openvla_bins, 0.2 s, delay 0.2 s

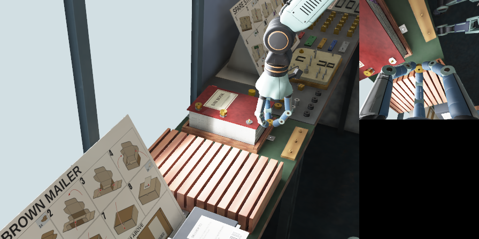R 245 2 1368, 0 83 55, 14 55 -82, 15, tips 0 -16 146, 13 8 146, -13 8 146. Base. Camera 894, 0 -83 -56

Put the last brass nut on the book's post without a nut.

121 123 135 128 104 112 0 128 128 128 128 128 128 128 128 128 128 128 128
